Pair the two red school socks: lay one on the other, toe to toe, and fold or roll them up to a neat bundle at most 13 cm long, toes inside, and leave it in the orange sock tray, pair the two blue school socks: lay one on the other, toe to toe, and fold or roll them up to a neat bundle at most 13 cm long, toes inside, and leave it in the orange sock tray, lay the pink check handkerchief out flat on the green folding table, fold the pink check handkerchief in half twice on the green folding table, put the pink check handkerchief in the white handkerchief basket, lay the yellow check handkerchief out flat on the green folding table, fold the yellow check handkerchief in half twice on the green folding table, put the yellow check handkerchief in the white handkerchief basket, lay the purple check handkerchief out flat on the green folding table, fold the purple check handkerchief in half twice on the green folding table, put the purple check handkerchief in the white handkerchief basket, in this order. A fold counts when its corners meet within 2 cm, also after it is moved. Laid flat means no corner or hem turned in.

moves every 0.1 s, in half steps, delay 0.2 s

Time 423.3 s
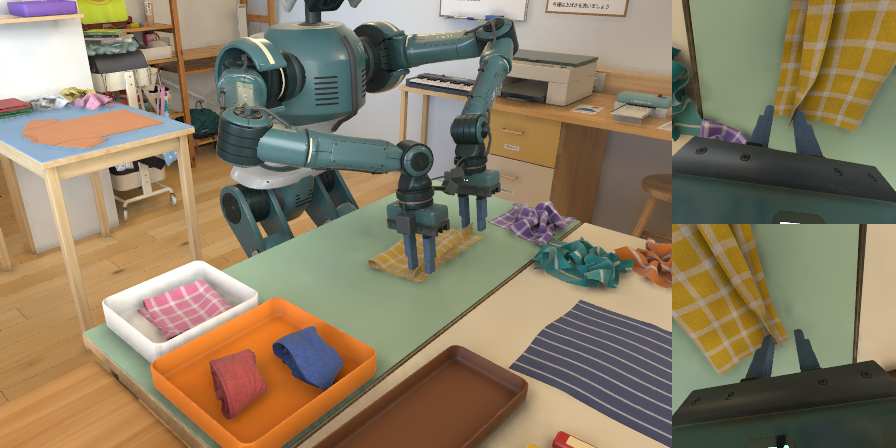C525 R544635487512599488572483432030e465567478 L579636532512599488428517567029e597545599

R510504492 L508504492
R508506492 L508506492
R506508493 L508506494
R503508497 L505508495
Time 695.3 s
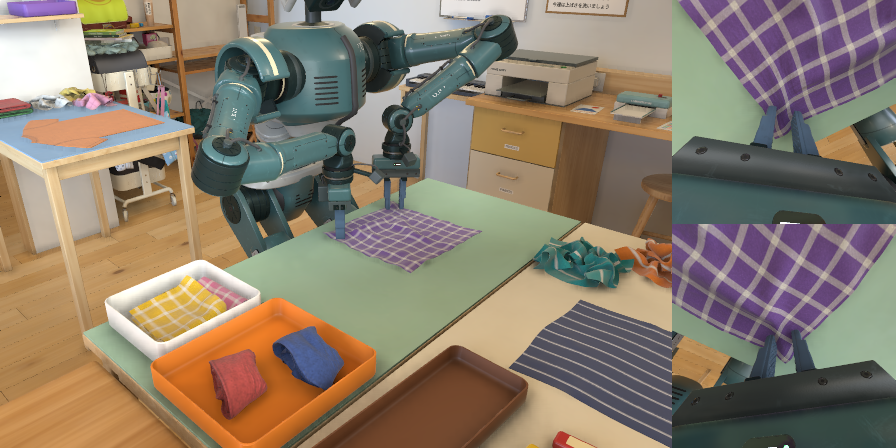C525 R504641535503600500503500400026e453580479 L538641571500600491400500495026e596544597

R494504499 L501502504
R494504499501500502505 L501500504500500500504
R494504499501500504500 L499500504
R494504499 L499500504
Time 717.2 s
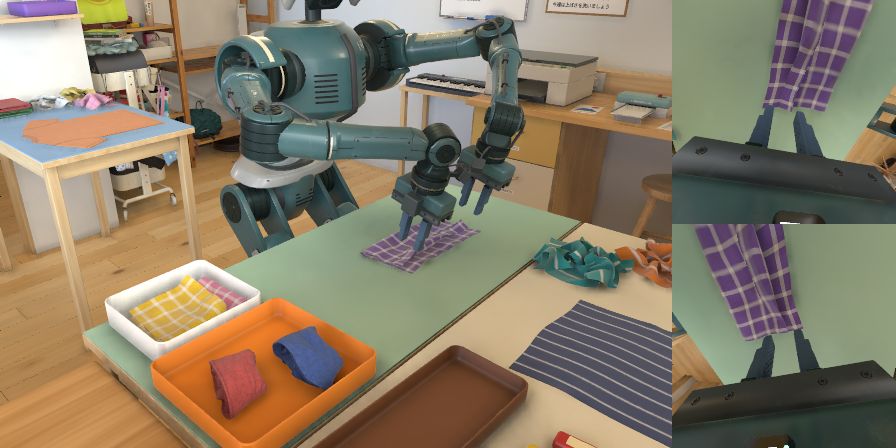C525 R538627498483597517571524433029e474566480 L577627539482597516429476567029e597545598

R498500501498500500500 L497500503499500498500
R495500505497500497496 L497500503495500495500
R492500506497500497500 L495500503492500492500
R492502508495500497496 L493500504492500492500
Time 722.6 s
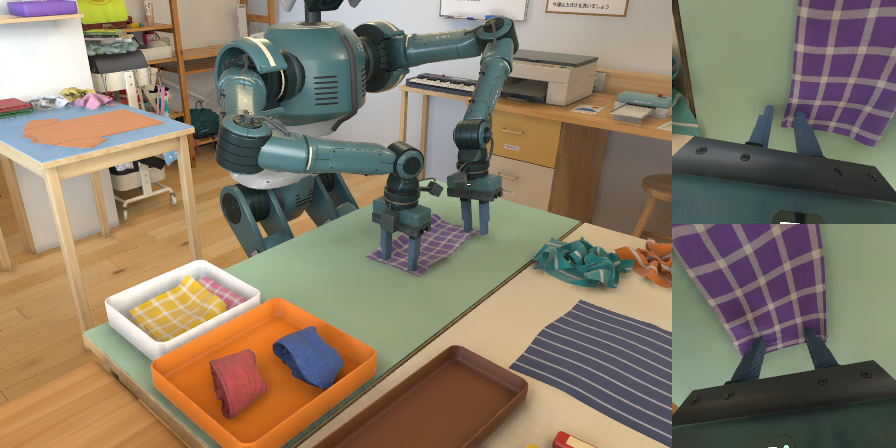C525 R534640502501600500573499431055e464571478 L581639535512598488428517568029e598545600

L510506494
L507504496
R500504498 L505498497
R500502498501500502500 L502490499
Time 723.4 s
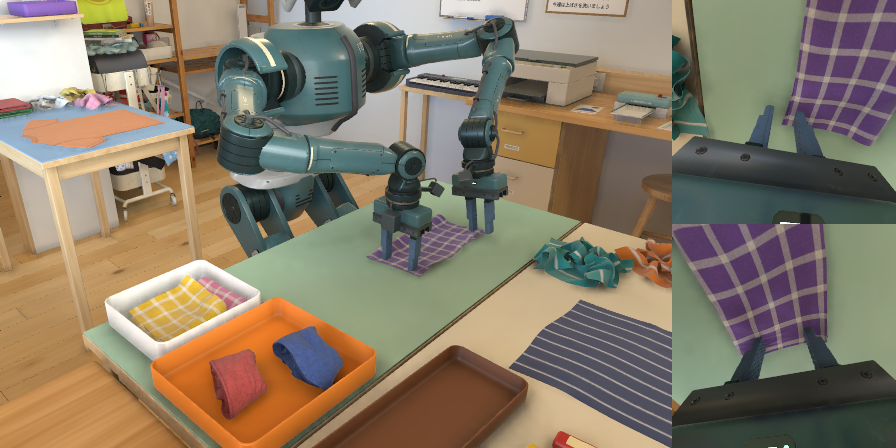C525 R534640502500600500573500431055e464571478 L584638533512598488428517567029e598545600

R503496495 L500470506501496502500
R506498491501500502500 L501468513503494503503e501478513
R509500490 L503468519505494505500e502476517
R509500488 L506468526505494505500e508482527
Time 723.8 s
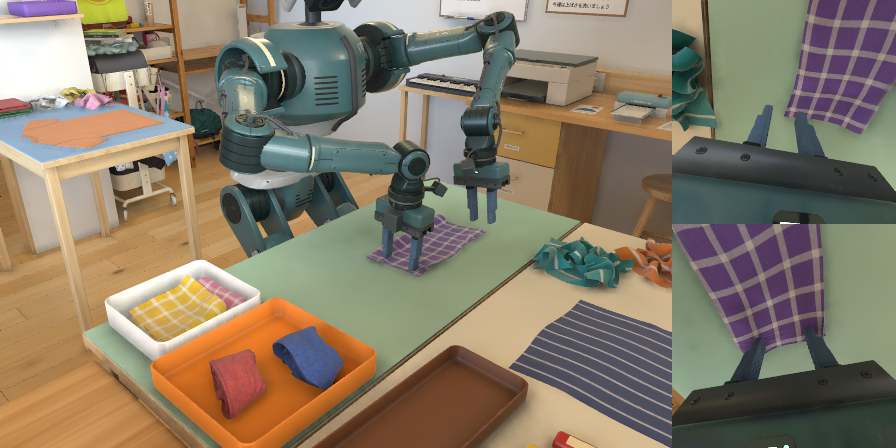C525 R535639501497600503573505431056e465570478 L584631534512599489427516566032e599542603

R509504490 L505470530505494505500e509482531
R508508492 L506470534505494505503
R505510495 L507472539505492505500
R503508497 L506472541505492505500
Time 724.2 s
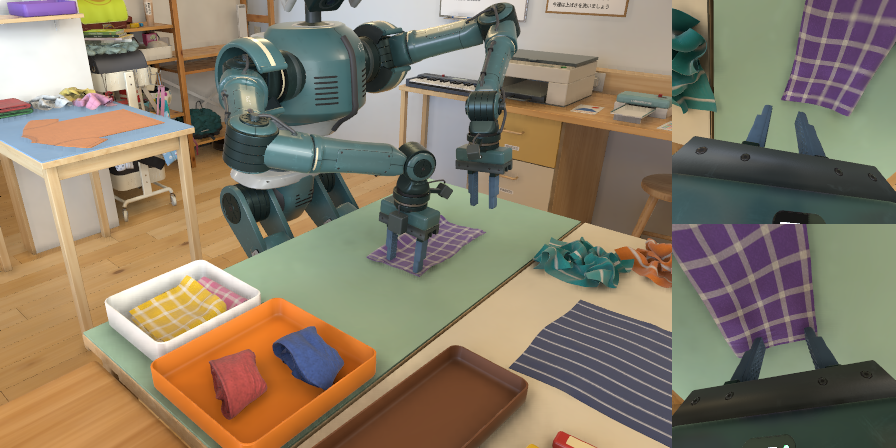C525 R536639499496600504573506432056e467570478 L584624539508599492423511563033e600537608

R500508498 L506474543505494505500
L506474543505494505503
L508476541505494505500
L508478541505492505500
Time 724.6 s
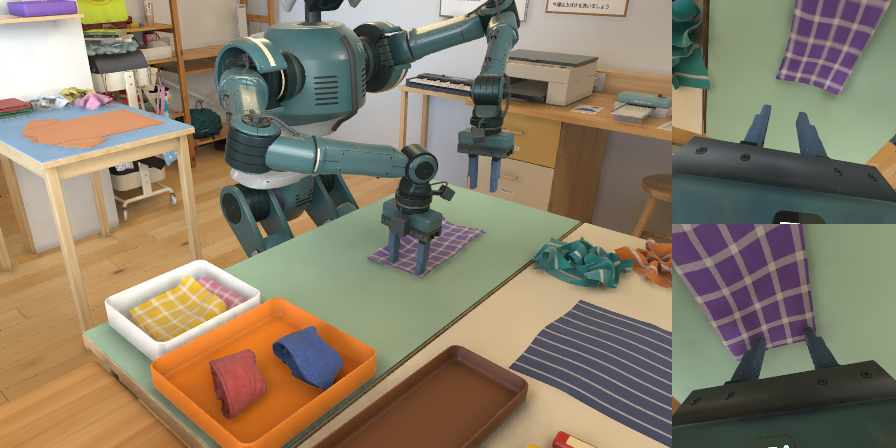C525 R537640498496600503573505432055e468571479 L586618548505600496420506559036e602534617

R498502500 L507478539505492505500
R498494500 L505478536503490503503
R500486500 L505478536501486502500e499484537
R500478500 L505480536502482500500
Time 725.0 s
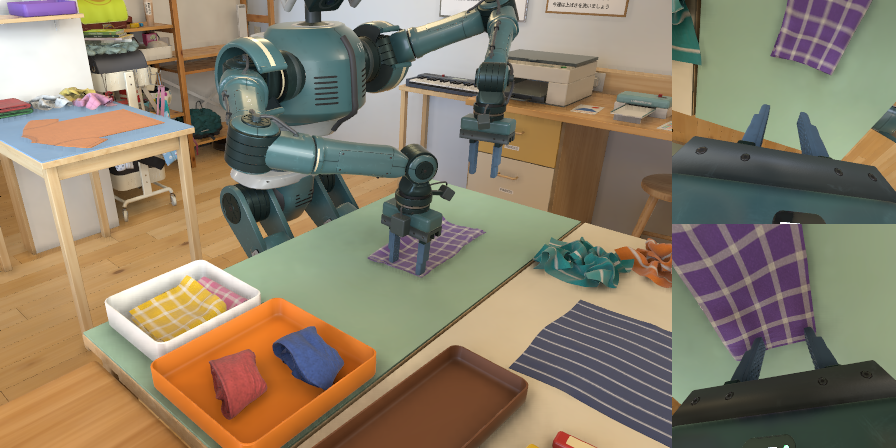C525 R537640498496600503573505432055e467571479 L587613556501600499417502555039e603532626

R500476502500504500500 L505480536500482500500
R501478502499508498497 L505482538500482500504
R503478503497510497500 L507482539500482500500
R505478503497510497500 L505482536502482500500
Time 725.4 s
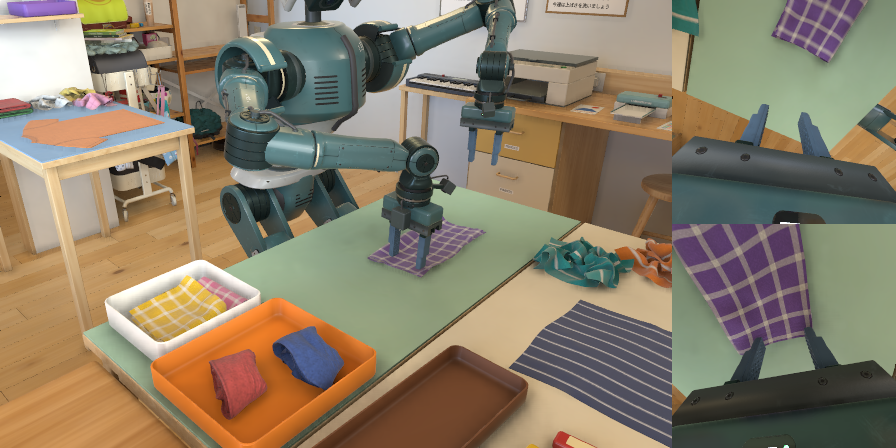C525 R537636498496600503572505431056e467569478 L588608564500600500411500546042e603529635

R507480506499510498500 L506486534502484500500
R506482508498512500500 L505488530500486500503
R508484510498510500500 L504490526500488500500
R510484509499510498497 L502492523500490500500
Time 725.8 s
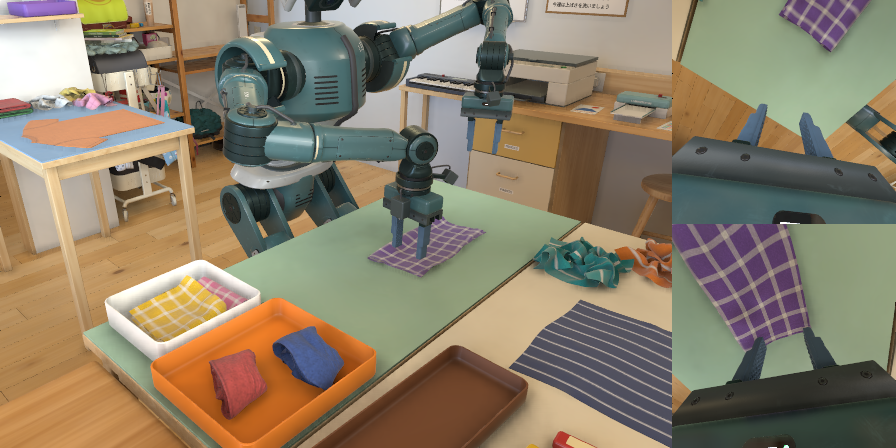C525 R538631499499600502567502425053e467567478 L589604573500600500405500532046e603529644

R508488508499508498500 L503494519500492500500
R506492508498506500500 L502494515500494500500
L500498508502496500500
hold
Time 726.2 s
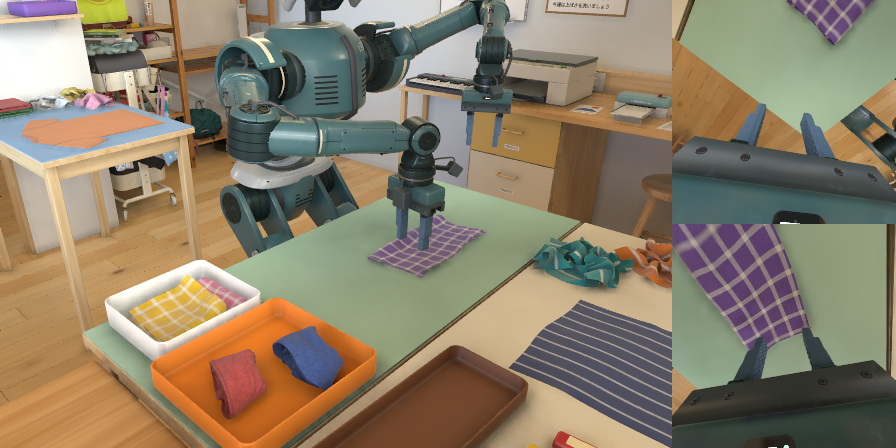C525 R540628501500600500561500421050e468566478 L590602579500600499403500525049e602529651

hold
hold
hold
R499504498500498500500
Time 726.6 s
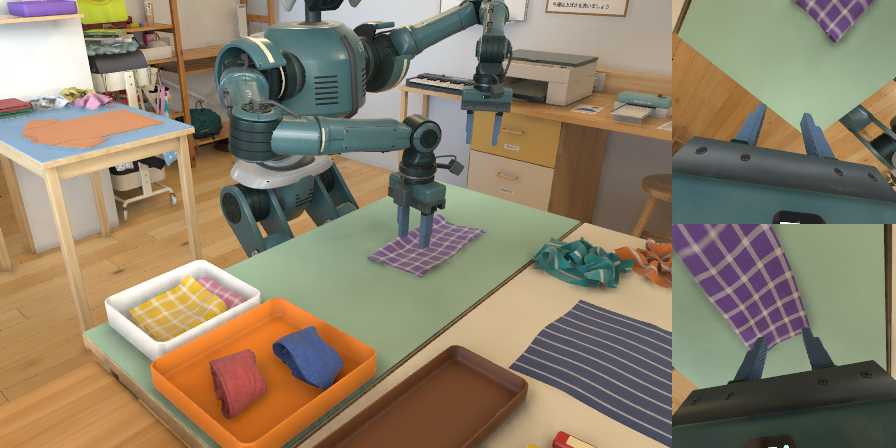C525 R540627501500600500560500420050e469566478 L590602580500600500403500523049e602529651

R497508497
R495512497502496500500
R493514494502494500497
R491516494501494502500
R493518494501492502497
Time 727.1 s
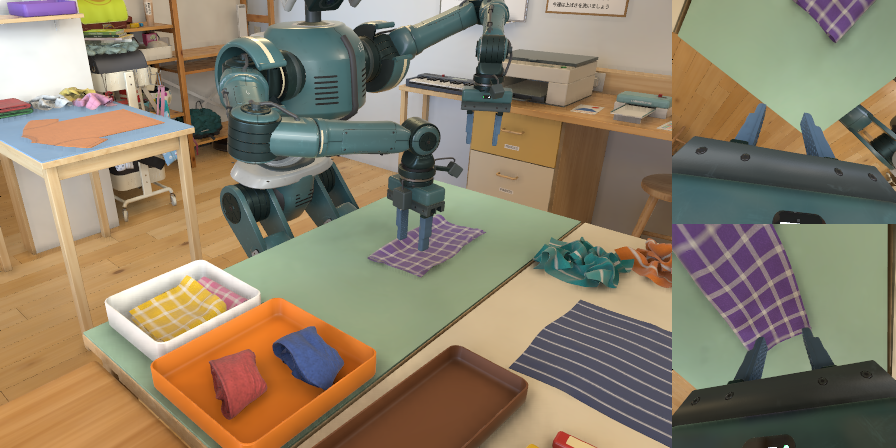C525 R540629501500600500561501421050e468566478 L590602580500600500403500523049e602529651

R493520494502492500500
R493520494502494500500
R495520495501494502500
R497520495500494502500
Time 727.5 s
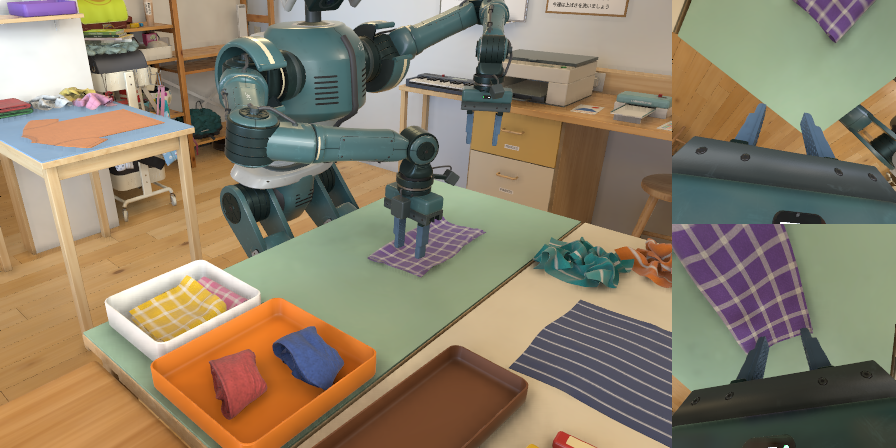C525 R538632499498600502565502424046e467568478 L590602580500600500403500523049e602529651

R499520498500494500500
R501520496
R504516491
R509508488
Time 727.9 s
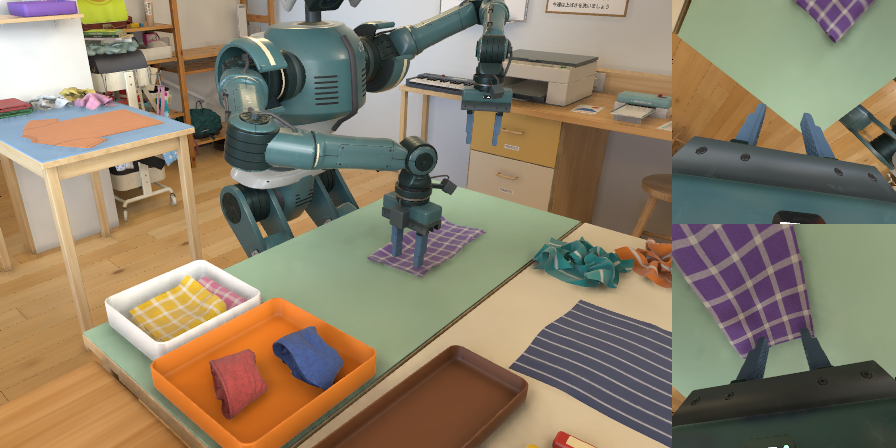C525 R538637499497600502569503427046e467570478 L590602580500600500403500523049e602529651

R511506488
R511506490
R506508493
R503508495
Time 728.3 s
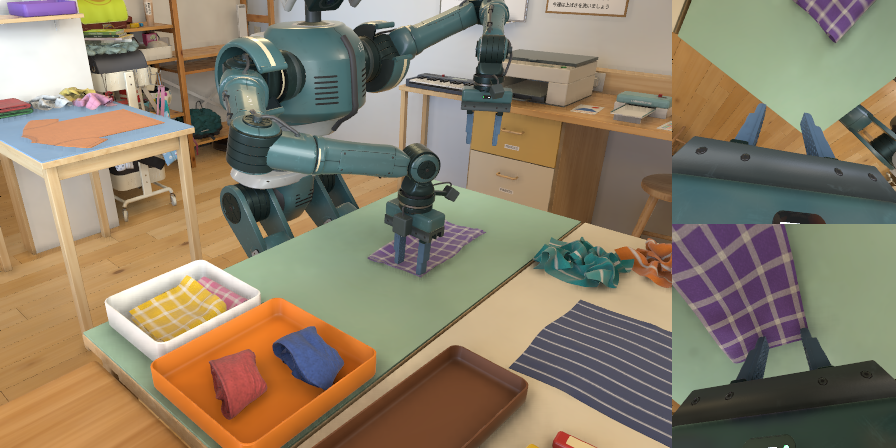C525 R539639497497600502569503427046e468571479 L590602580500600500403500523049e602529651

R500508498500500500497
hold
hold
hold
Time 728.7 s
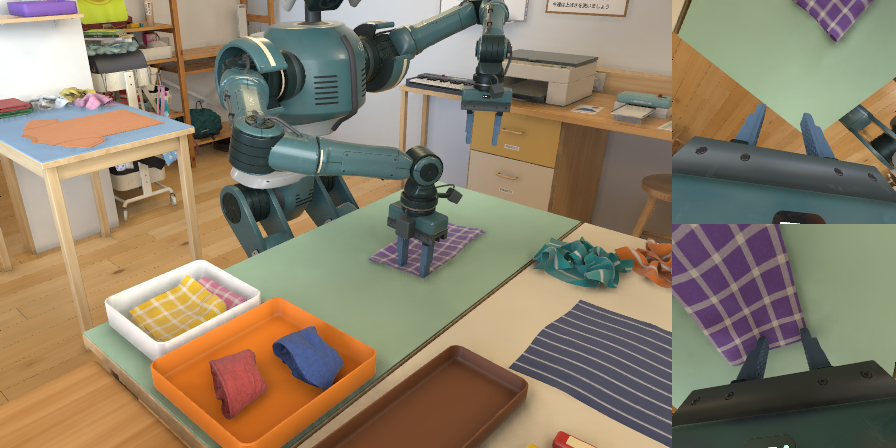C525 R540640495498600502569503428045e469571479 L590602580500600500403500523049e602529651

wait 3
R498502501501500502503
R498498501
R500494502500502500500
R500488500499504498500
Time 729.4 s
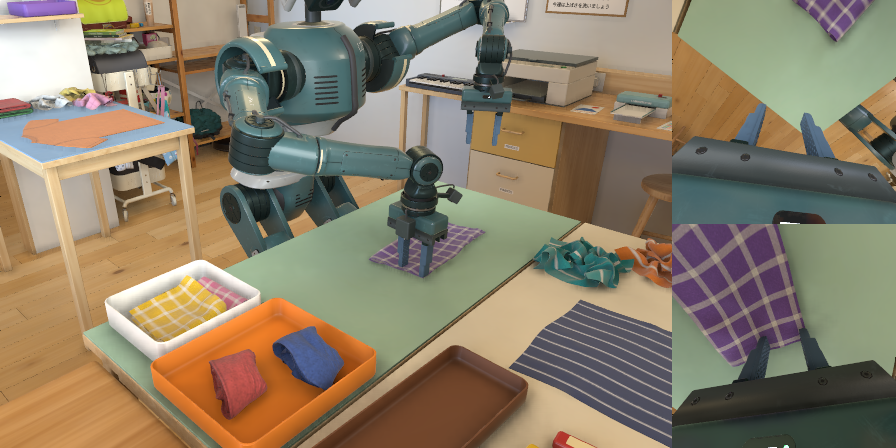C525 R540640495498600502569503427042e469571479 L590602580500600500403500523049e602529651

R500484500
R500482500498504500500
R501482502498504500500
R501482504499506498500
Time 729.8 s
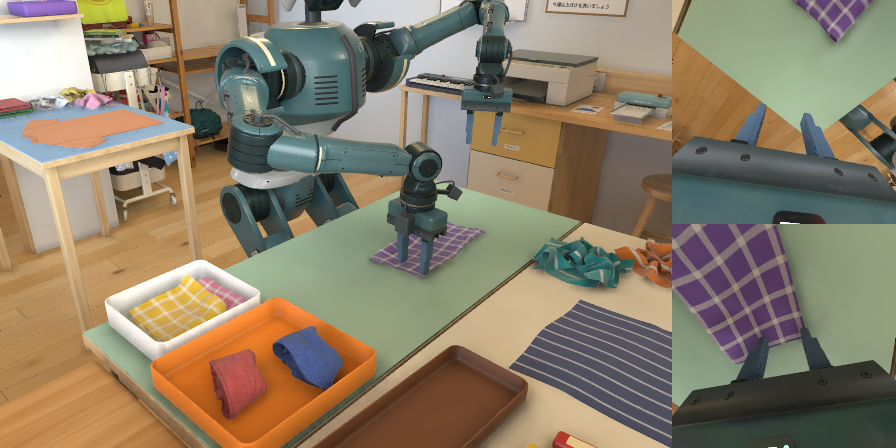C525 R540638495499600501567502426045e468570479 L590602580500600500403500523049e602529651

R503484505499514498500
R506486508498524500500
R511488515500530500500
R515488520500530500500
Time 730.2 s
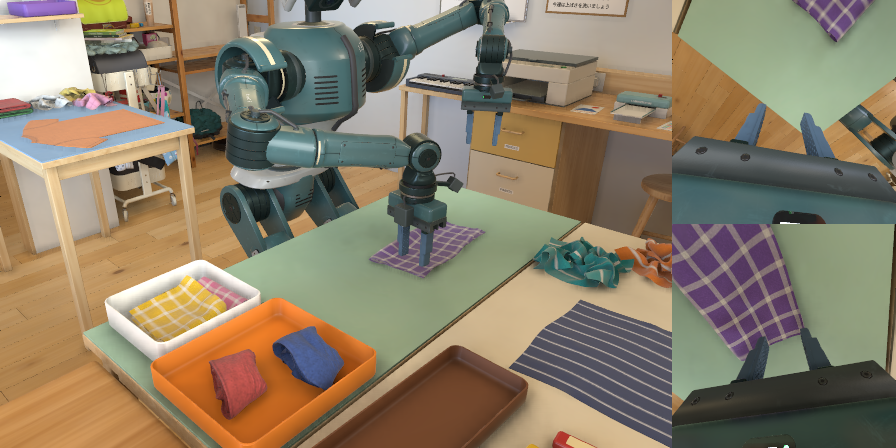C525 R540634496500600500564500423045e468569478 L590602580500600500403500523049e602529651

R521488524500530500500
R524488527500532500500
R527490532500532500500
R529492534500532500500
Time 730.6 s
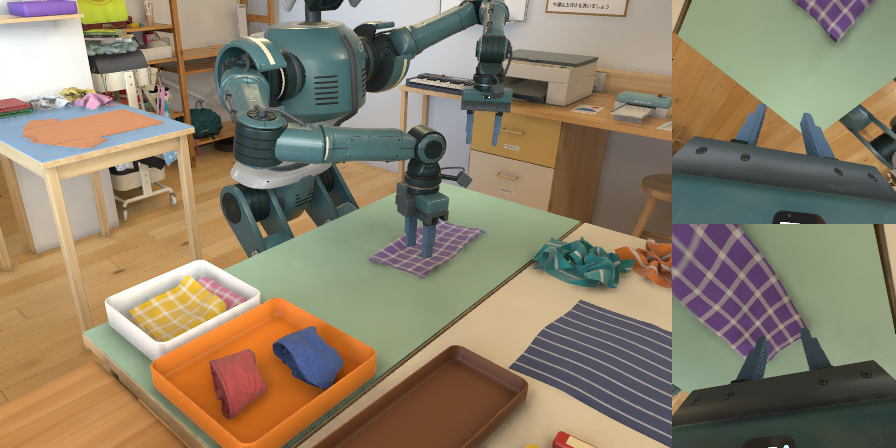C525 R544631500500600500544500410045e472568479 L590602580500600500403500523049e602529651

R529494534500532500500e540496512
R529494534500530500500e536492511
R528494536500530500500
R528496536500532500500
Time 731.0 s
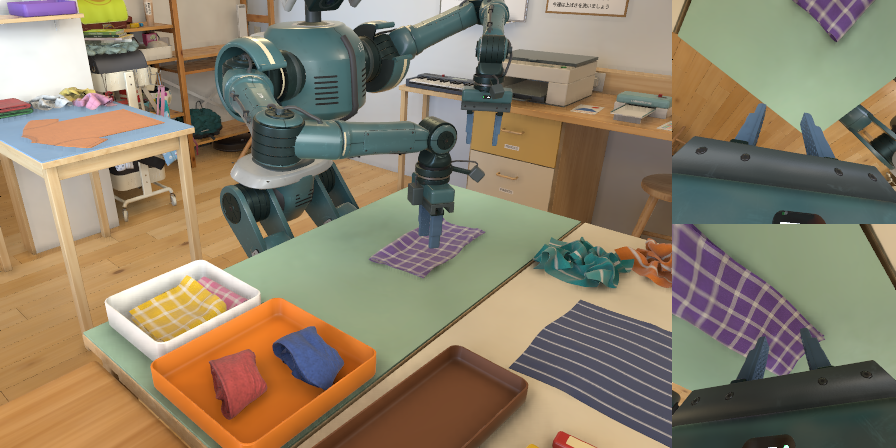C525 R549629506500600500524500403045e479568481 L590602580500600500403500523049e602529651

R527498532500530500500
R526500529500528500500
R524502529500526502500
R522502528498526501500
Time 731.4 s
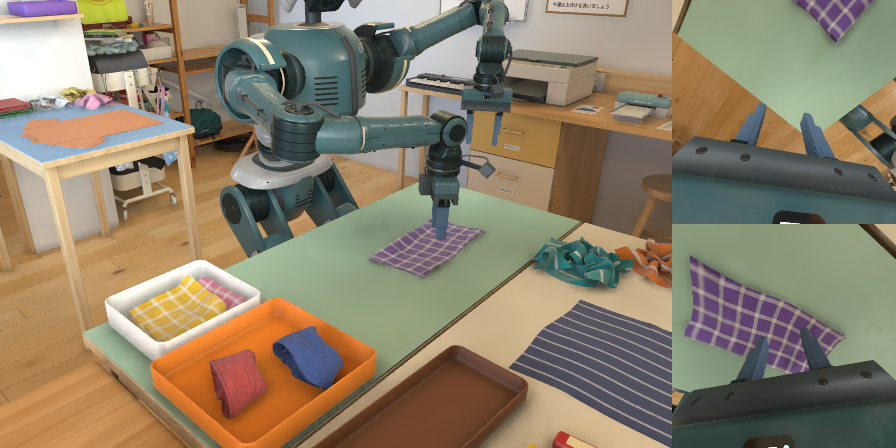C525 R556628515500600500498500400045e487568484 L590602580500600500403500523049e602530651

R523504531498526501500
R523504531498526500500
R523506531498524500500
R525506531498526500500
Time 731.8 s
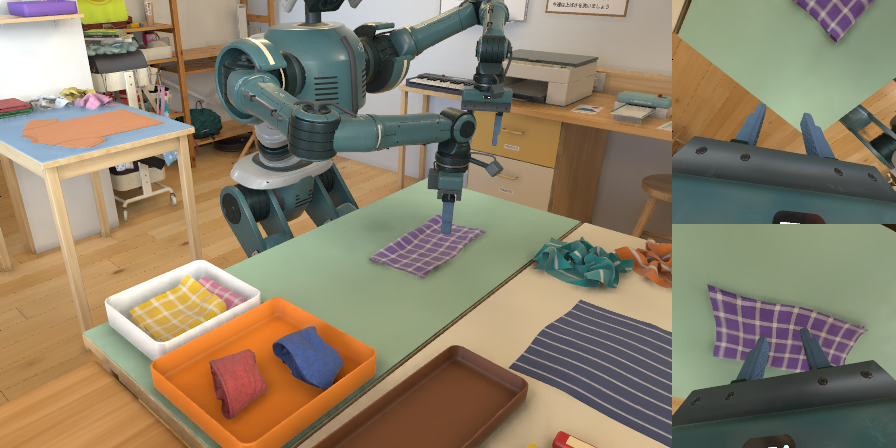C525 R561629521499600499478498403045e494569488 L590602580500600500403500523049e602530651

R525508531500526502500
R523508531500526502500
R521508530498524500500
R520510528498522500500
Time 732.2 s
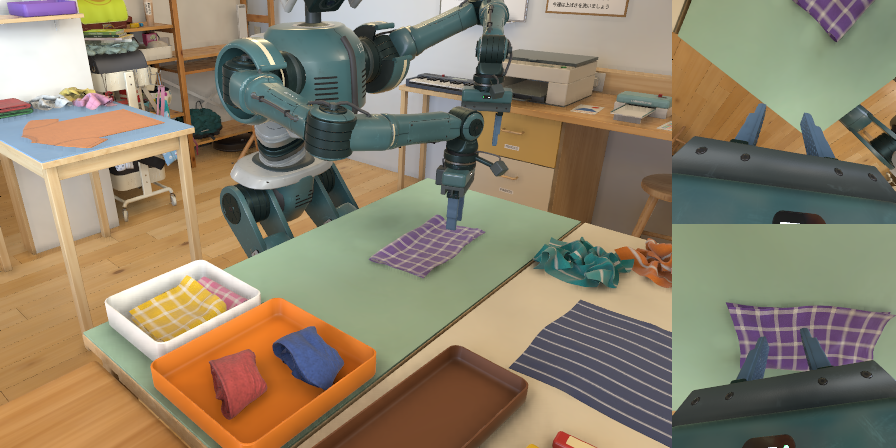C525 R566630528498600498459497409045e501570493 L590602580500600500403500523049e602530651

R521510524498520500500
R519508521498518500500
R515508520500514500500
R512508517500514500500
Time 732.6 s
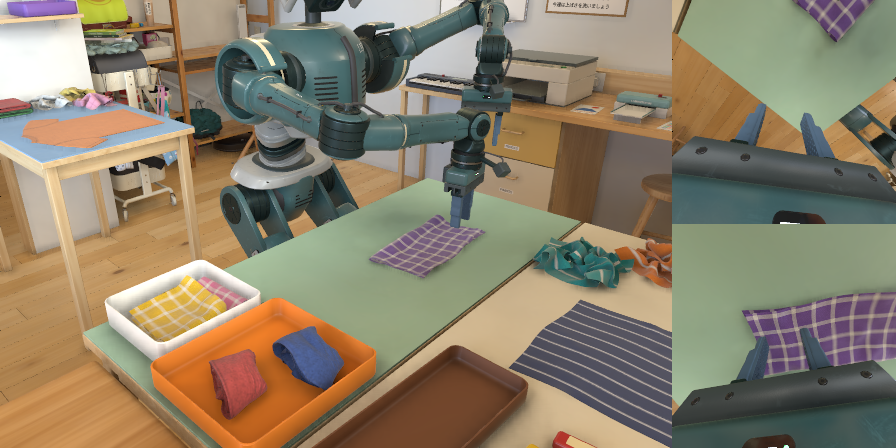C525 R570632533498600497445496416045e507571498 L590602580500600500403500523049e602530651

R511506515500512500500
R508504510498508500500
R505502505500504500500
hold
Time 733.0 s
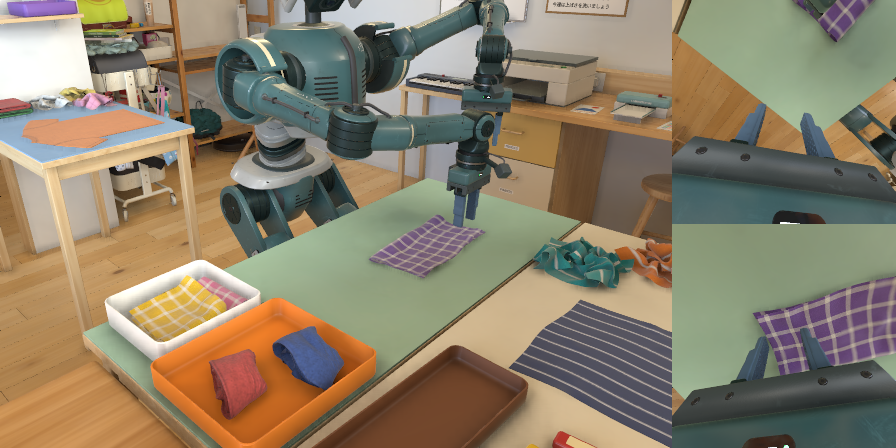C525 R573634538497600497436496423045e510573502 L590602580500600500403500523049e602530651

R500500500500500500500
hold
R500502500
R502506500
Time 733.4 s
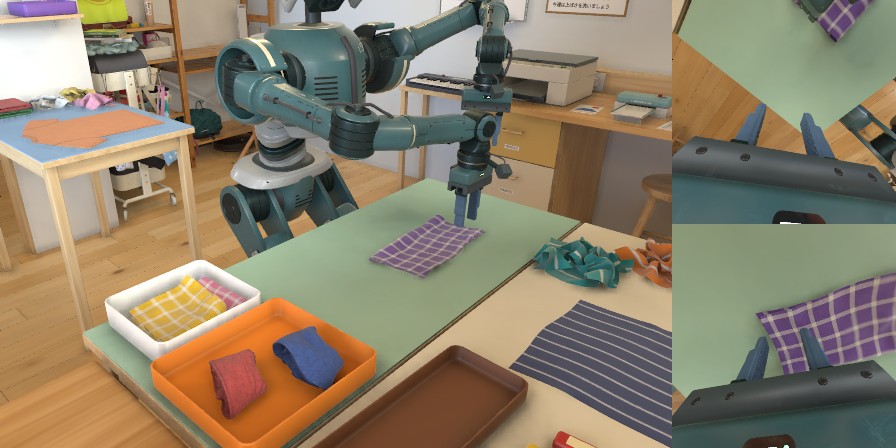C525 R574634539497600497434496425045e511573503 L590602580500600500403500523049e602530651

R501510502
R501516502
R501518502
R501520504
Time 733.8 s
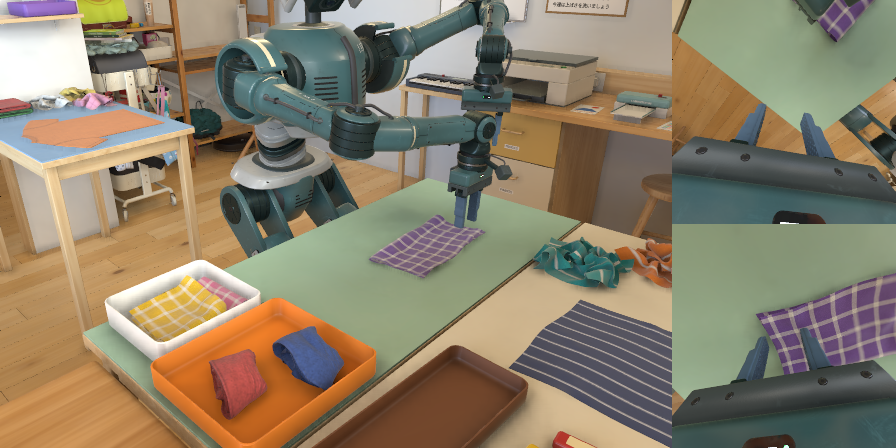C525 R574635539497600497434495425045e511573503 L590602580500600500403500523049e602530651

R501520504
R501516502
R501512502
R501508502500500500497
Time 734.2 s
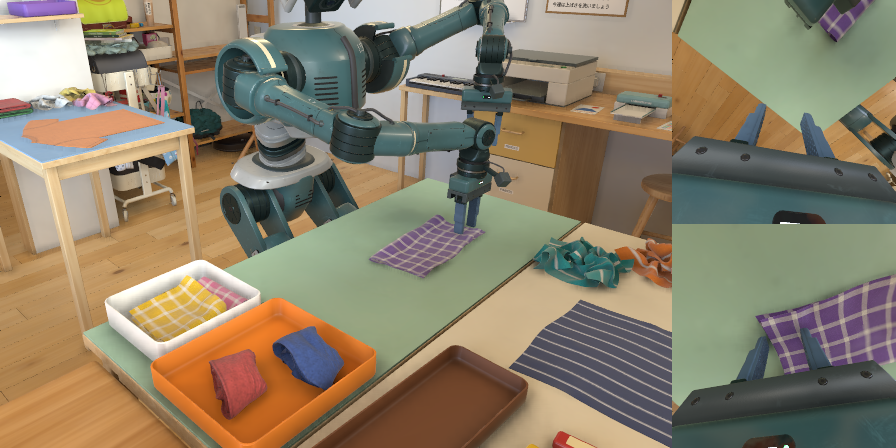C525 R575640540497600497434495425045e511576504 L590602580500600500403500523049e602530651

R502506500500500500490
hold
R497506497500500502509
hold
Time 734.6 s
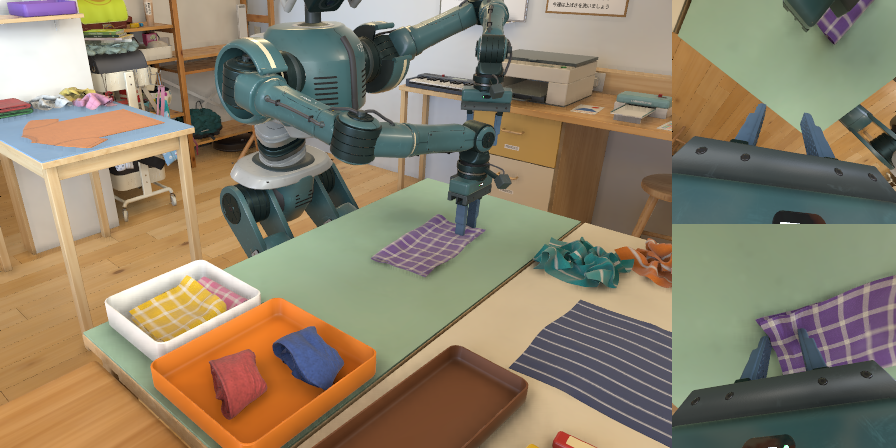C525 R575640540498600497434496425039e512576505 L590602580500600500403500523049e602530651

hold
hold
L502500500
hold
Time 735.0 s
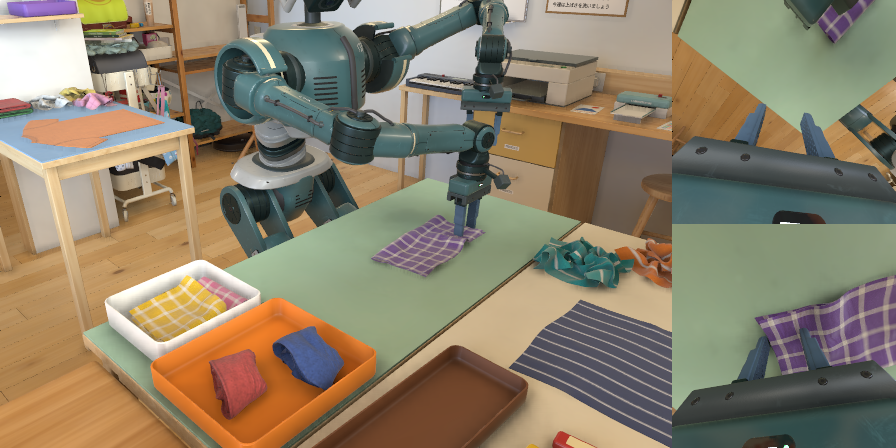C525 R574640539497600496434495425043e511576505 L590602580500600500403500523049e602530651

R503506503500500500494
R501508502
R497506497500500502490
R494506492
R494506492498500501495
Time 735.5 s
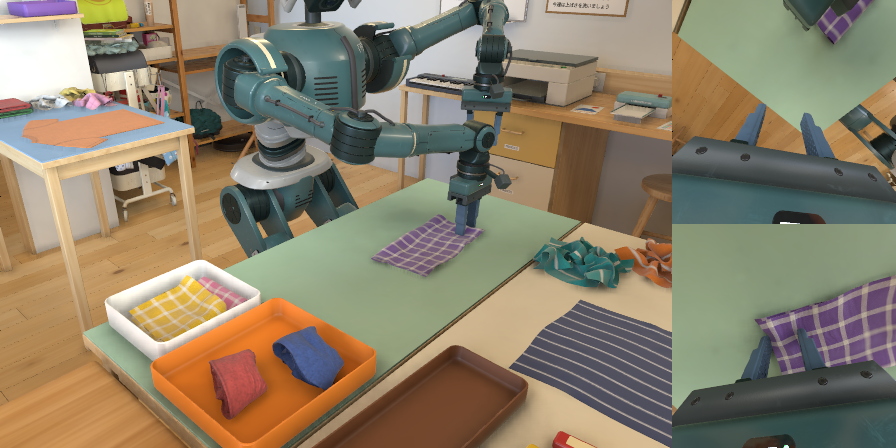C525 R575640540497600496434496425037e512576505 L590602580500600500403500523049e602530652

R492506492497500503500
R494506492497500503493
R492506492
R492506492497502503494
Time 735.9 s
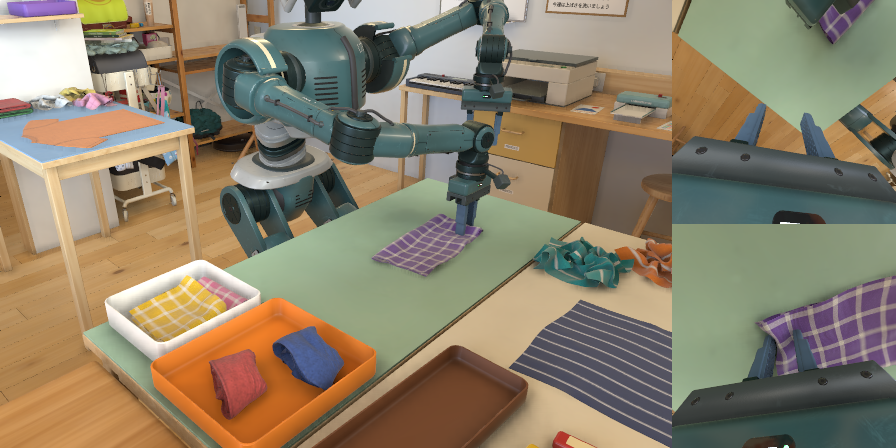C525 R574640539497600496434495425026e511576504 L590602580500600500403500523049e602530652

R492506490497502505500
R494506492497500505495
R492506492494500507500
R492506492492500506495
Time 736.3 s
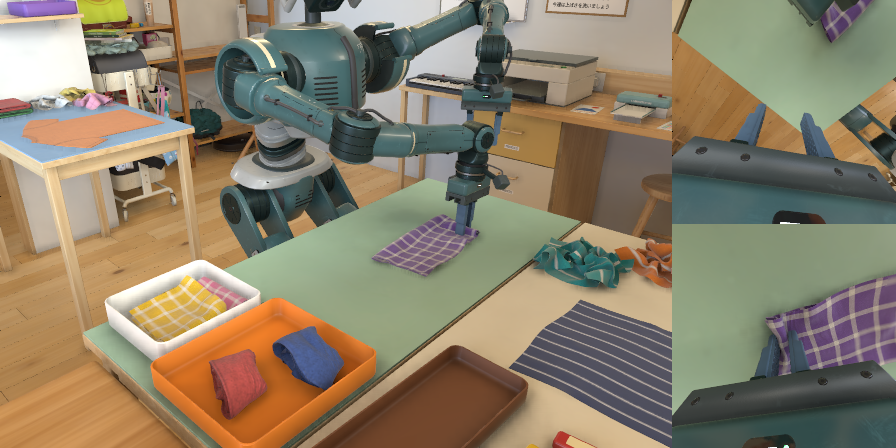C525 R573640538495600494434492425014e511575504 L590602580500600500403500523049e602530652

R492506492492500506495
R494506492495500505500
hold
hold
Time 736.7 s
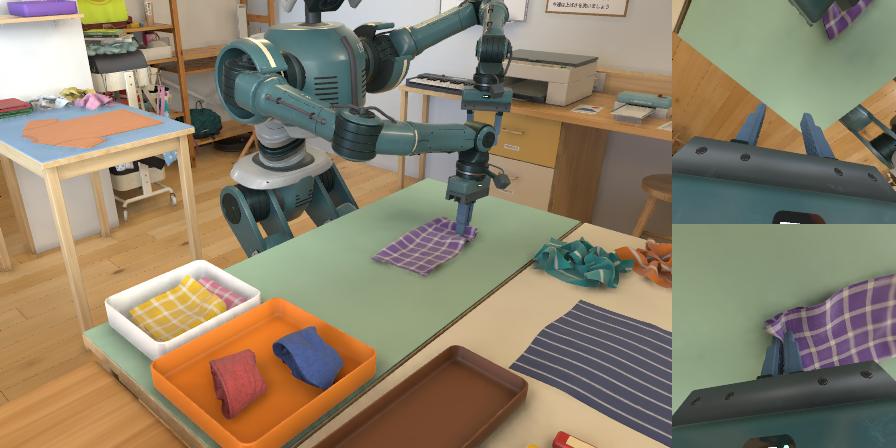C525 R572640537492599489435487425004e512575505 L590602580500600500403500523049e602530652

hold
R496504493500502502500
R494500492502502500500
R496496493504500499500
R497490497505500495500
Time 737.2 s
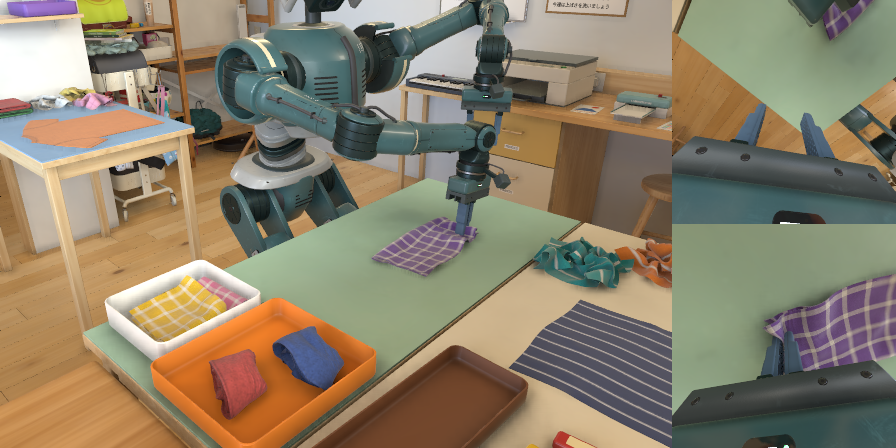C525 R572640537491599489435486426004e512575506 L590602580500600500403500523049e602530652

R499486498506500493500
R497484495506500493500
R495482495508500494500
R494480492510500492500
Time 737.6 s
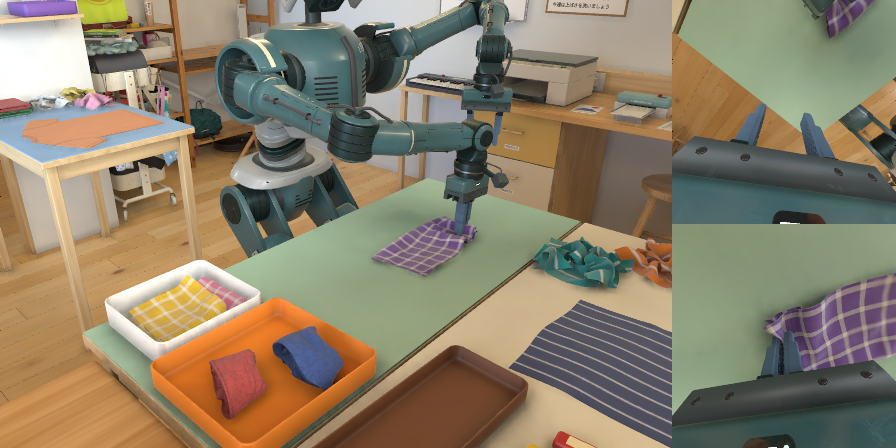C525 R571639536493599492434490425004e510574502 L590602580500600500403500523049e602530652

R492478492510500492500
R490478489510500492500
R491476487510500492500
R491478487510500492500
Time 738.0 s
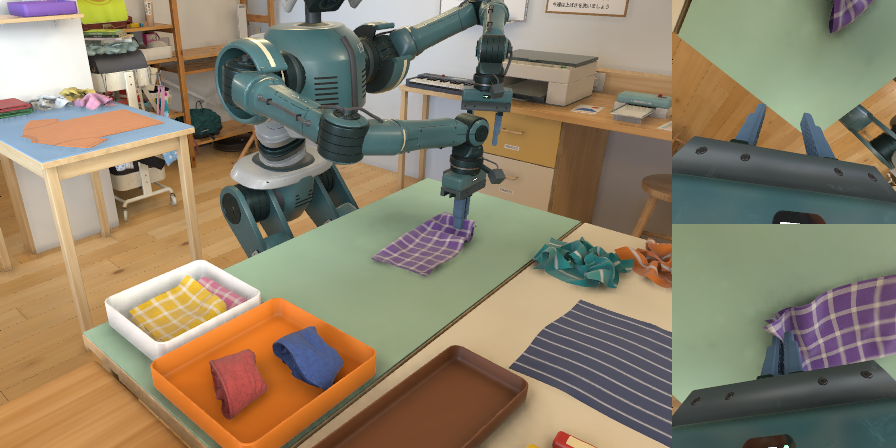C525 R570634534499600499434499425004e505573497 L590602580500600500403500523049e602530652

R494486492505500495500
R497496497
hold
hold
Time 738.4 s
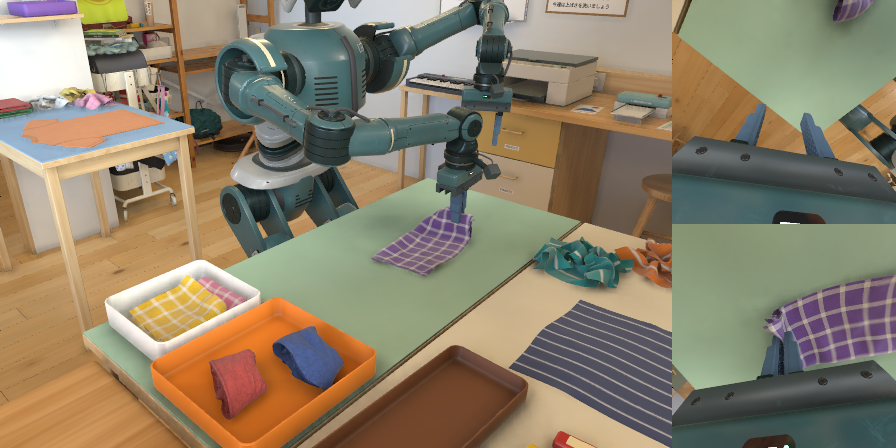C525 R568630531505600506434507425004e499572493 L590602580500600500403500523049e602530652

R492490492505500495500
R485480484508500492500
R481476477510500492500
R481480477510500492500
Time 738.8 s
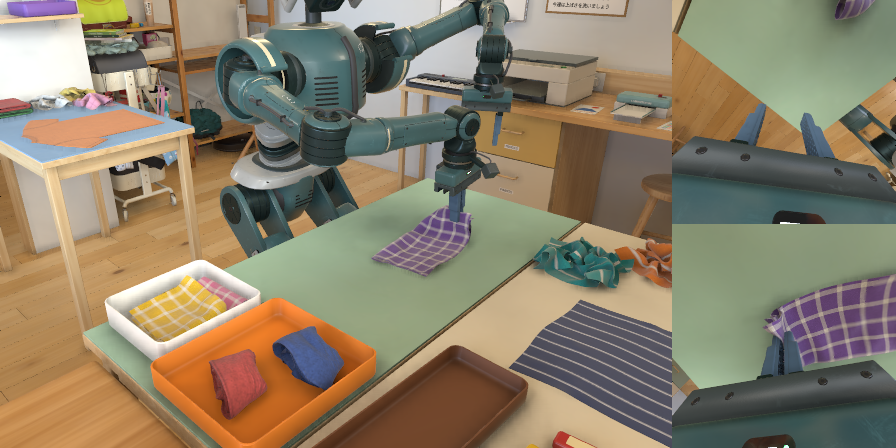C525 R567628530507599508434510425004e498572491 L590602580500600500403500523049e602530652

R481484477511500490500
R483488479511500490500
R483490479511500490500
R481492479510500492500
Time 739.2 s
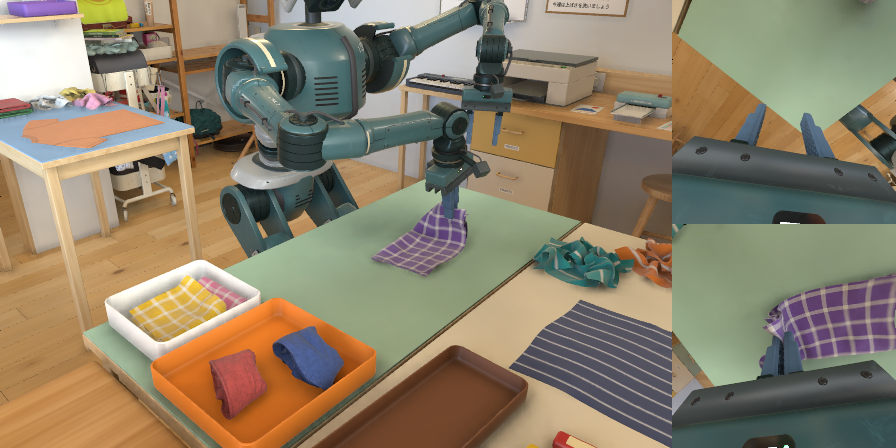C525 R563624525513598516436521426004e488572486 L590602580500600500403500523049e602530652

R479494476510500492500
R481494477511500490500
R481498477511500490500
R481500477511500490500
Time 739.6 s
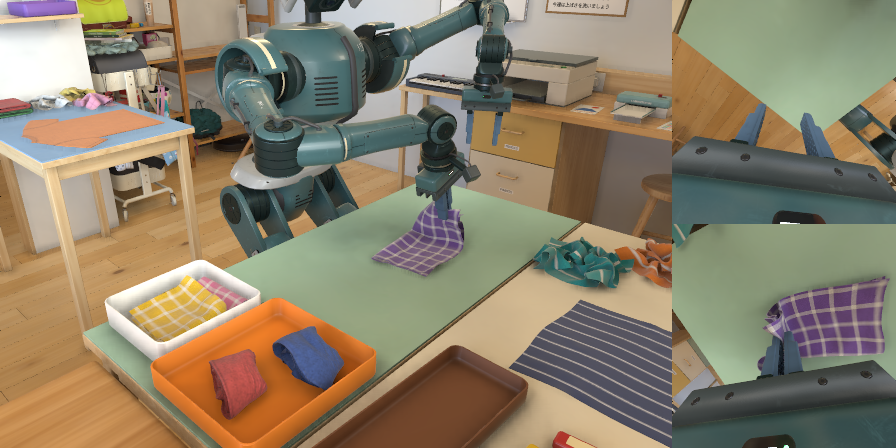C525 R559623521519596522437529428004e478574482 L590602580500600500403500523049e602530652

R479504476510500492500
R479508476510502492500
R478514474510502492500
R478518474510500492500
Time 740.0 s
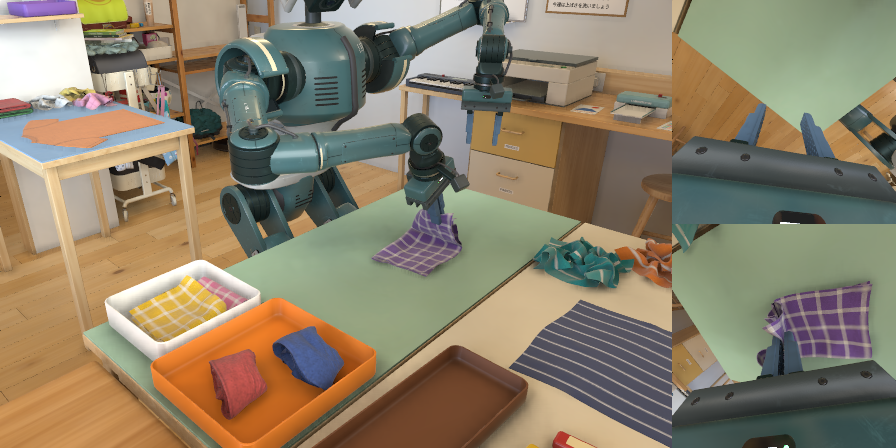C525 R555622516525592530439539431004e468576480 L590602580500600500403500523049e602530652

R481518477508500492500
R483520479508500492500
R484520482508500492500
R486520482506500493500
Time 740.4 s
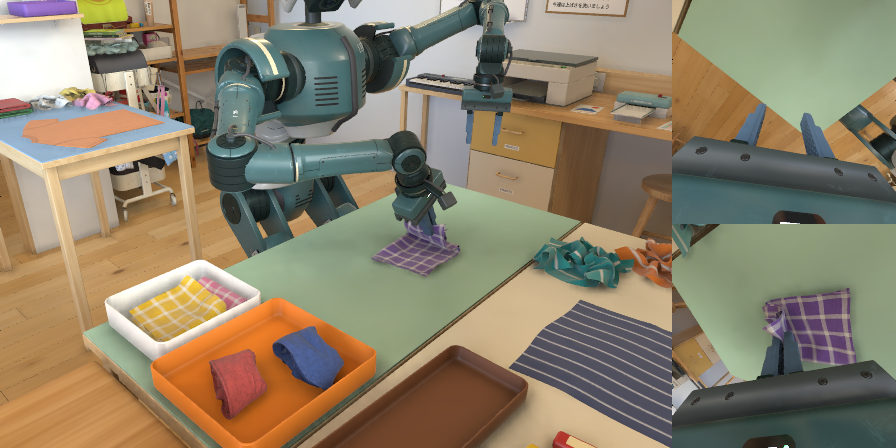C525 R550626510532587537442549435004e459579479 L590602580500600500403500523049e602530652

R487518484505500495500
R489518487505500497500
R492518492503500497500
R492516492503500497500
